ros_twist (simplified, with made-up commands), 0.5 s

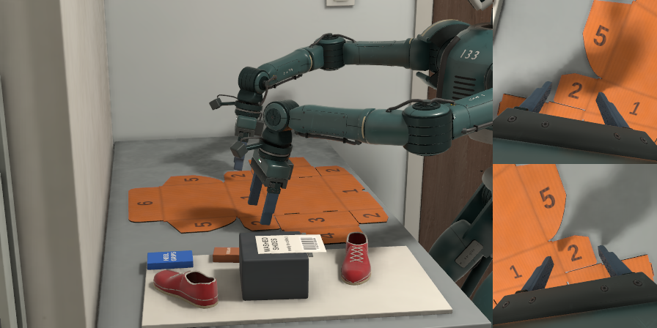R 596 -199 38, 20 8 -98, -13 -99 -11, 85. L 599 142 37, 22 -8 -97, 11 -99 10, 85. Base. Camera 846 1620 600, -14 -94 -30, -99 15 -1

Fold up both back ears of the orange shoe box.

right_twist: {linear: {x: -0.009, y: 0.015, z: -0.048}, angular: {x: -0.06, y: -0.02, z: 0.26}}
right_gripper: {position: 0.085}
left_twist: {linear: {x: -0.013, y: -0.018, z: -0.049}, angular: {x: 0.04, y: -0.01, z: -0.21}}
left_gripper: {position: 0.085}
cmd_vel: {linear: {x: 0.000, y: 0.000}, angular: {z: 0.000}}
